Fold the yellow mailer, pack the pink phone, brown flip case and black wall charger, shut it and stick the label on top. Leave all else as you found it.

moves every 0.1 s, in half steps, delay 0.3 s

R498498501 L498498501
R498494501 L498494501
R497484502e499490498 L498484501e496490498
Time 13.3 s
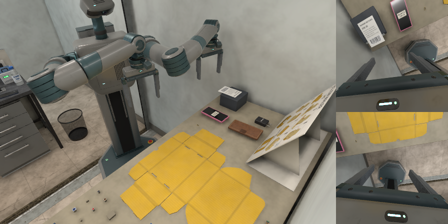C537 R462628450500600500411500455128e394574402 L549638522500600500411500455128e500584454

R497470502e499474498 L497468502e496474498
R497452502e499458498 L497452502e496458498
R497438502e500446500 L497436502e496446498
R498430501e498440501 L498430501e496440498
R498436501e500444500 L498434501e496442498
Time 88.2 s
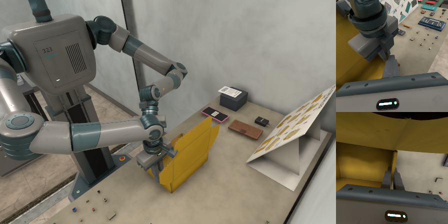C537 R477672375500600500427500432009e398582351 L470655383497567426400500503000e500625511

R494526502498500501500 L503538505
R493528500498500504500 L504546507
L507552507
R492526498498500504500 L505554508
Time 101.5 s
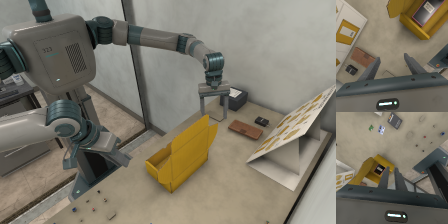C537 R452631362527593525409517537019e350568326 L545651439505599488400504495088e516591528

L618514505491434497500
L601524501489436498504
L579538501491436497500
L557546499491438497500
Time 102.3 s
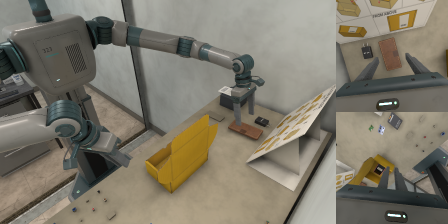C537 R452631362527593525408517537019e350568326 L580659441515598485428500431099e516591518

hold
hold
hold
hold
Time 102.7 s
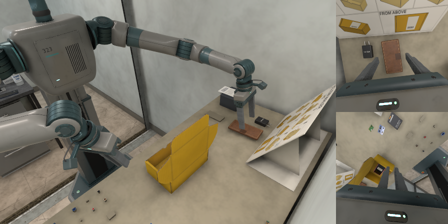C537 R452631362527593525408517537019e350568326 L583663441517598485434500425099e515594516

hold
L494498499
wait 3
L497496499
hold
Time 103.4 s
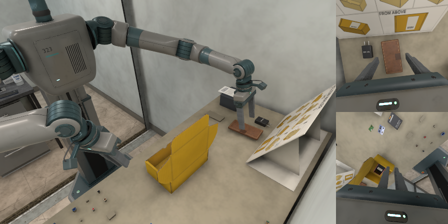C537 R452631362527593525408517537019e350568326 L583663441517597485433500425099e515594516

hold
L497516502
L498536504
L496552505
L498556504
L497548502
L497538502
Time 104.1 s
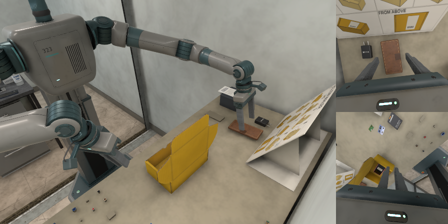C537 R452631362527593525408517537019e350568326 L583665441517597485433500425099e515595516

hold
L497508499
hold
hold
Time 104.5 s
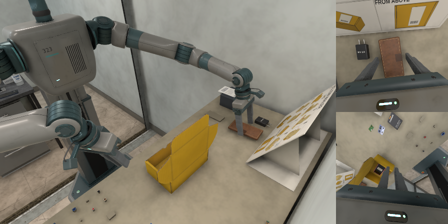C537 R452631362527593525408517537019e350568326 L583674442517598485433500425099e514599514

hold
L497498502500500500471
hold
hold
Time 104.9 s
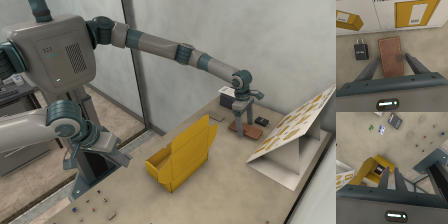C537 R452631362527593525408517537019e350568326 L583675441517597485433500425099e513599514

hold
L497496499
hold
L497496499500500500490
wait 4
L494454502
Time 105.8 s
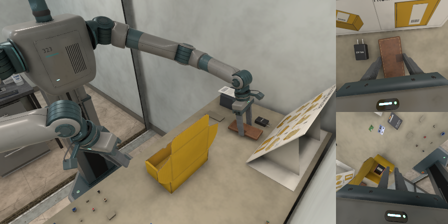C537 R452631362527593525408517537019e350568326 L583675441517598485433500425077e513599514

L484414501499496498500e513466520
L452394500499482498500e515462541
L412404500500466500500e509472551
L375430498499454503500e503490548
L355450497499446503500
L345462496499440503500
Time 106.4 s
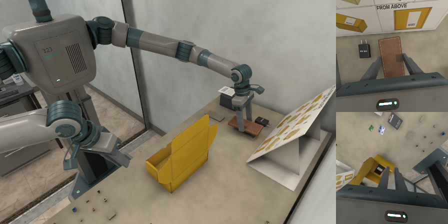C537 R452631362527593525408517537019e350568326 L581666441518597485435501424077e515596518

L341468494501438502500
L340472482501438502500
L343476468501438502500
L355484442499438503500e491532413
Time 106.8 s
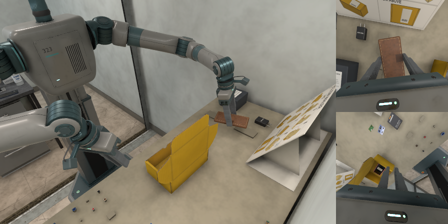C537 R452631362527593525408517537019e350568326 L561656441521597490458500409077e515595526

L369488420501438502500e492518386
L379494402501438502500e495492365
L389494396500438500500e496468359
L395496397500438500500e494450358
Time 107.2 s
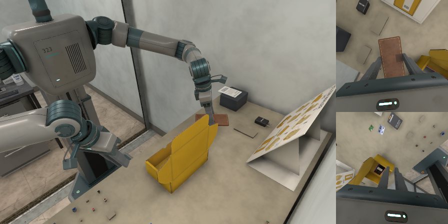C537 R452631362527593525408517537019e350568326 L537653436523597498490500400077e514599522

L401496400500438500500e489442362
L404496405498440501500e480448367
L412498409498440501500e468468370
L421500415500440500500
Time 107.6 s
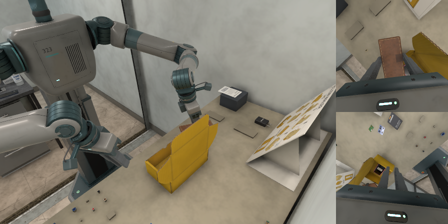C537 R452631362527593525408517537019e350568326 L521652423522597505520500402077e513596501

L429506420500444500500
L439514425499460498500
L450520435
L469516456
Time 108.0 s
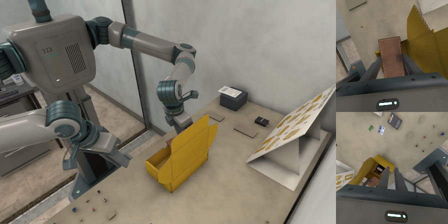C537 R451631362527593525408517537019e350568326 L505652406519597513554500416077e509590480

L483508478
hold
hold
hold
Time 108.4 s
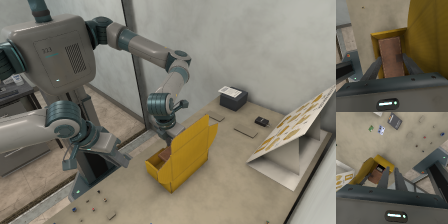C537 R451631362527593525409517537019e350568326 L497655394517597516568500427077e502592467

hold
hold
hold
hold
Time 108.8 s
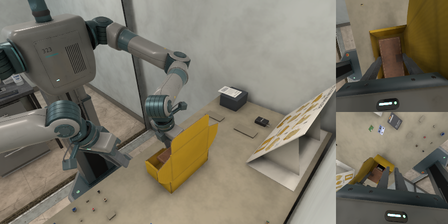C537 R451631362527593525409517537019e350568326 L496656393517597515568500427077e501593466

L501498504
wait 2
L501520504
L501540502
L501560502
L501568502
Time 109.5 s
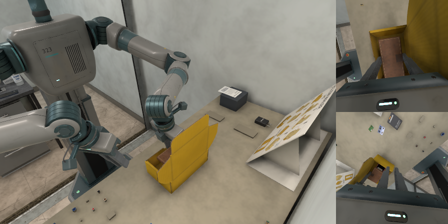C537 R451631362527593525409517537019e350568326 L496656393517597515568500427077e502593467

L499568503
L499564503e487528499
L499550503
L499536503
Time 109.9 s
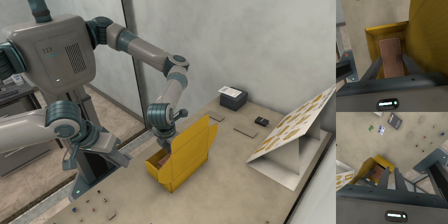C537 R451631362527593525409517537019e350568326 L497663393517597516568500427077e500597467

hold
L499510503498500501511
hold
hold
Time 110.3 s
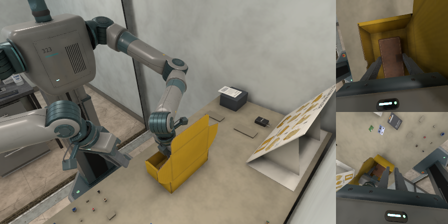C537 R451631362527593525409517537019e350568326 L497673394517597516568500427077e499601467

L499498503500500500500
hold
hold
L496452505
L497408514
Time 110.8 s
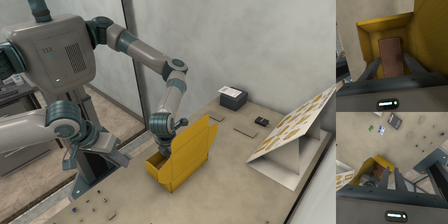C537 R451631362527593525409517537019e350568326 L497674394517597515568500427088e499601467

L511374528e535440520
L531376551500504500500e545436540
L564406580501514497500e555446574
L590444606502528496500e560460607
L609474623501540494500e560472635
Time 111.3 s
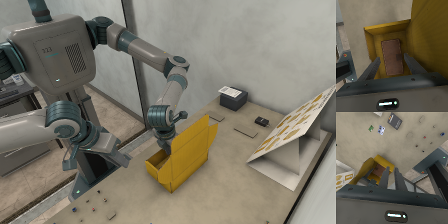C537 R451631362527593526409517537019e350568326 L497664395517597515568499427088e501597469

L617488632500548493500e556474655
L620494637500552493500e547474663
L623496637502552492500e536474665
L627496629502552492500e524476661
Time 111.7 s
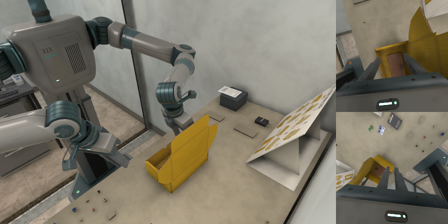C537 R451631362527593526409517537019e350568326 L508652408520597513559498419088e510589484

L635496620501552490500e513476649
L644498597499552491500e506474627
L656500575499554491496
L662502554499554491500
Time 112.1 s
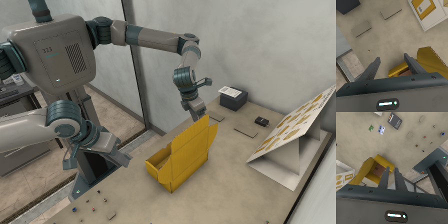C537 R451631362527593525409517537019e350568326 L528651429527596506534496406088e517585510

L664502543501554490494
L661500538501552490500
L654500535500552488496
L648500533500552488500e498496508
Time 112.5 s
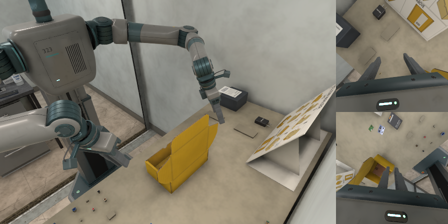C537 R452631362527593525409517537019e350568326 L552652443531595497505495400084e518581529

L638502529498554489496e501496494
L630502527498554489500
L619504525498552489497
L605512522500552488500
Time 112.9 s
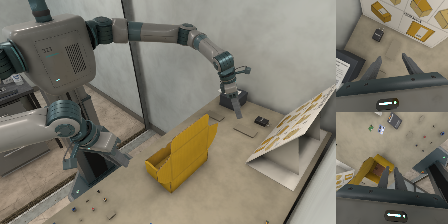C537 R452631362527593525409517537019e350568326 L577653448533593488476496403076e518581533

L589524519500552488496
L568536513500550488500
L546546508498546489500
L528542503497534492500
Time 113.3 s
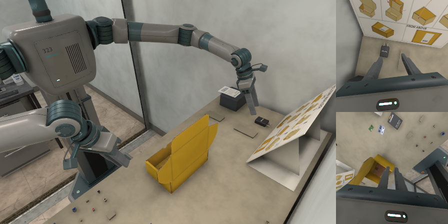C537 R452631362527593525409517537019e350568326 L597654453532592478449497414069e518581531

L516536502
L509520499
L503510501
hold
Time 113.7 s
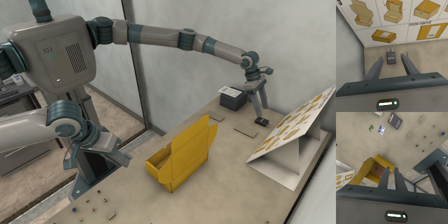C537 R452631362527593525408517537019e350568326 L606660455530590469429499430065e517585526

hold
hold
hold
hold
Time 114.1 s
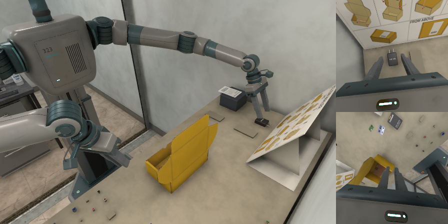C537 R452631362527593525408517537019e350568326 L608663455530590467427500432065e517587523

L494496499
L493494497
L493494497
hold
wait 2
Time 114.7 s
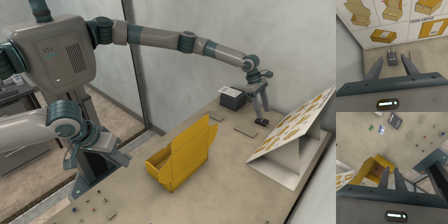C537 R452631362527593525408517537019e350568326 L608663455530590467427500432065e517587523

L496516501
L495534503500498500500
L495552503
L497554502500496500500
L497548502
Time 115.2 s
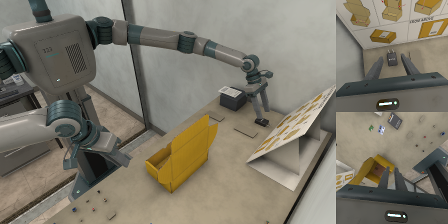C537 R452631362527593525408517537019e350568326 L608663455530590467427500432065e517587523

L496538501502496499500
hold
hold
hold
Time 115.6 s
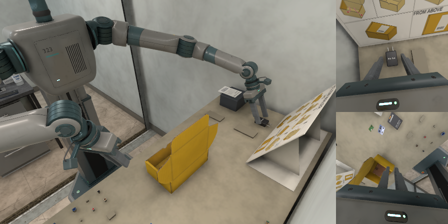C537 R452631362527593525408517537019e350568326 L608673455530590468428499431065e516592520

L496498501
hold
L496498501500500500469
hold
L496496501
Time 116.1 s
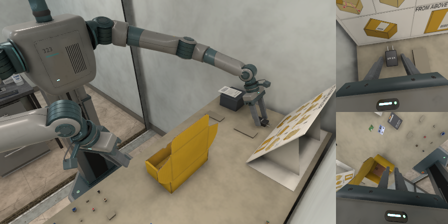C537 R452631362527593525408517537019e350568326 L608675455531590469428500430065e516593519

hold
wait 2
L493452500500500500490e505476511
L482412498500502500500e511452538
L449394491500508500500
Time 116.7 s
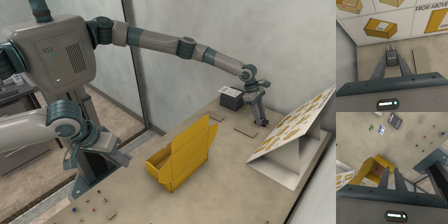C537 R452631362527593525408517537019e350568326 L607675455530590469428500430041e516593519

L405408483500516500500
L369436475498526501500
L350458471498532501500
L341472468499538503500
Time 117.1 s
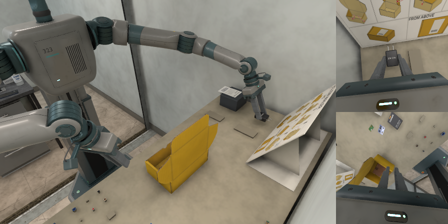C537 R452631362527593525408517537019e350568326 L604664454530590469427501431041e517588525

L337478466499538503500e489486560
L334478465499540503500
L331476464499540503500
L331478464499540503500
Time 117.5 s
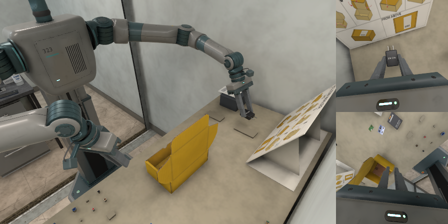C537 R452631362527593525408517537019e350568326 L585658450526590464419501442041e516583541

L333478463499540503500
L339482455500538500500
L346484443500538500500e506502477
L359490423501538502500e513506451
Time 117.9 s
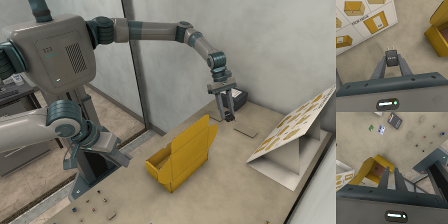C537 R452631362527593525408517537019e350568326 L557654444517590459407500462041e514581549

L373492408501540502500
L383494397501540502500
L392496396500538500500
L397496397498538501500
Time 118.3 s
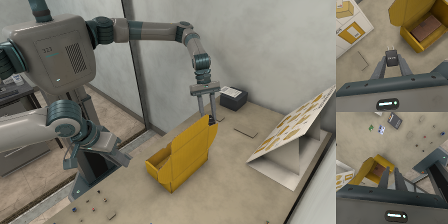C537 R452631362527593525408517537019e350568326 L533652435508590457402501482041e514581548

L402496401498538501500
L407496405498538501500e506512396
L412498409498538501500
L421502415499534498500
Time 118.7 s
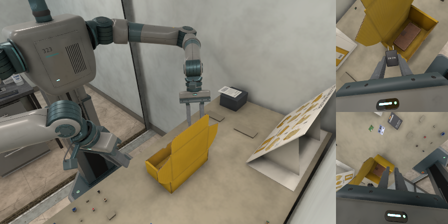C537 R452631362527593525408517537019e350568326 L519652420500590457400500500041e517584534

L429506420499530498500
L440514427
L450518435
L466516455500504500500
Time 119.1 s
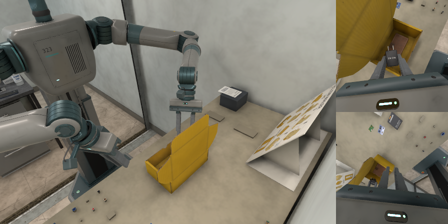C537 R452631362527593525408517537019e350568326 L504652404490590457403500523041e517586519

L481510474
hold
hold
hold
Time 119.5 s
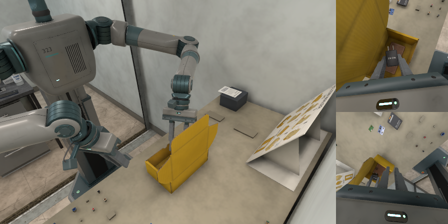C537 R451631362527593525408517537019e350568326 L497655394487590458404500529041e516589507

hold
hold
hold
L501498504
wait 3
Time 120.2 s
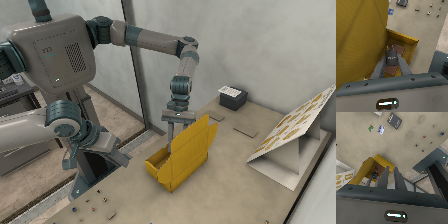C537 R451631362527593525409517537019e350568326 L496656393487590458404500529041e516589506

hold
L498520501
L500540500
L498558501
L500560500e491528494
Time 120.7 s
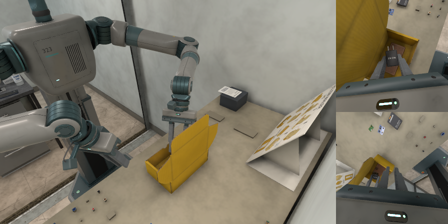C537 R451631362527593525409517537019e350568326 L496656394487590458404500529041e516589506

L498554501e493522493
L498542501
hold
L497512502500500500511
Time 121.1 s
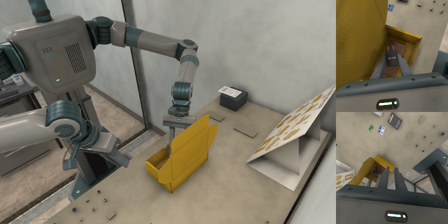C537 R451631362527593525409517537019e350568326 L496663393487590458404500529041e515593506

hold
L498500501
hold
hold
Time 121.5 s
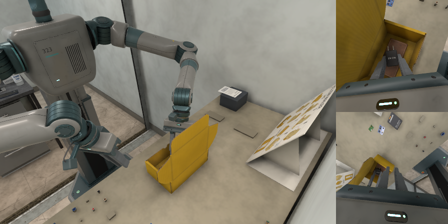C537 R451631362527593525408517537019e350568326 L496668393487590458404500529041e514595505

hold
R515460505 L500454507
R533424507500502500500e538458506 L505410516e507480503
R550390510502506499500 L525376531e521436532
R556378513506510501497 L548374548500504500493
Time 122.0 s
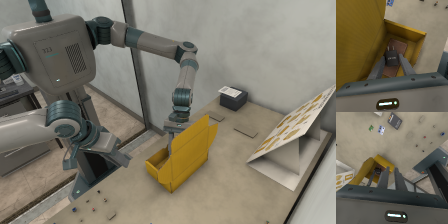C537 R451631362527593525408517537019e350568326 L496669393487590458404500529052e514595505

R565380515508516502500 L573378560500514500500
R575392516511522502495 L586388566502526499493
R593416518514526503500 L592392569503534501500
R610442519514528503497 L592394569503538501493
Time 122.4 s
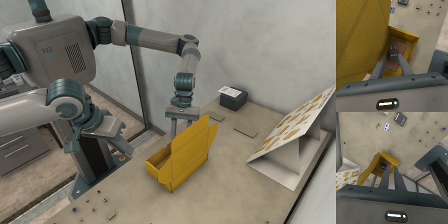C537 R459615363528592526410516540016e356560328 L501651398487590458405500530045e517588510

R624466522514528503500 L591398567503540501500
R630482523514528503494 L591408560502540499497
R631488525514528503500 L593432530502540499500
R631492525514528503500 L595460500503538498500
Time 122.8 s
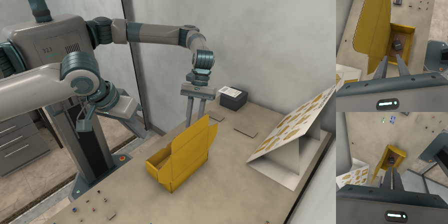C537 R474602366530591529416511553006e368553332 L516635408480590462411500546032e519578518

R630494523513530501500 L590484473504536499500e493482390
R623496520511528502500 L579500463503532498500e491482377
R589496516507520500500 L552504471503522498500
R550496510504512499500 L527502483
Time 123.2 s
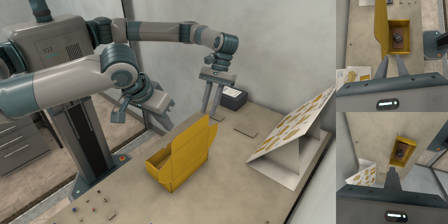C537 R492600369531590531423505564000e387553341 L529625414474591467422500562029e519573516

L506500494501504497500
hold
hold
hold
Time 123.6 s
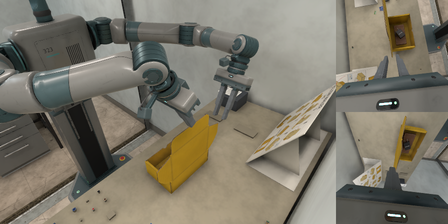C537 R509600372534588532432499573000e401552352 L540625409469591473432498573029e518570502

L499500498
hold
R502500506 L492512495
R513504516 L482538488
